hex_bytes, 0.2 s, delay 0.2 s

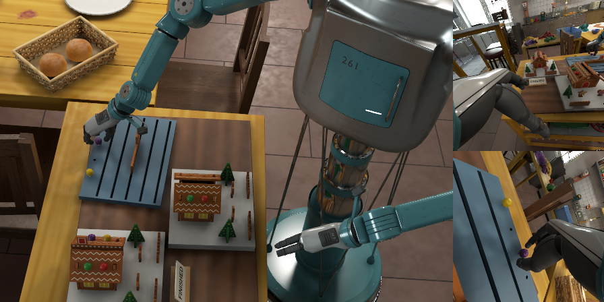R -248 1573 1446, -8 95 29, -94 2 -34, 16, tips 15 25 125, 16 69 125, 6 43 74. L 286 1382 985, -20 87 46, 92 1 39, 96, tips 15 12 123, 21 -106 124, 4 -106 125. Base. Camera 1624, 6 74 67, 100 -8 0

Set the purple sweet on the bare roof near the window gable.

800800800800800800EA78008258008007E7800800800800800800800800800800000800800800800800800800800800800800800
